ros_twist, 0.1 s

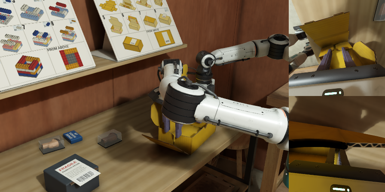R 533 -73 41, 0 1 -100, 12 -99 -1, 13. L 511 151 79, 8 -20 -98, 100 2 8, 40. Base. Camera -82 975 618, 62 -69 -37, -74 -67 1

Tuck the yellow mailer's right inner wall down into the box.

right_twist: {linear: {x: 0.000, y: 0.000, z: 0.000}, angular: {x: -0.03, y: -0.02, z: 0.01}}
right_gripper: {position: 0.000}
left_twist: {linear: {x: 0.000, y: 0.000, z: 0.000}, angular: {x: 0.00, y: 0.00, z: 0.00}}
left_gripper: {position: 0.041}
cmd_vel: {linear: {x: 0.000, y: 0.000}, angular: {z: 0.00}}
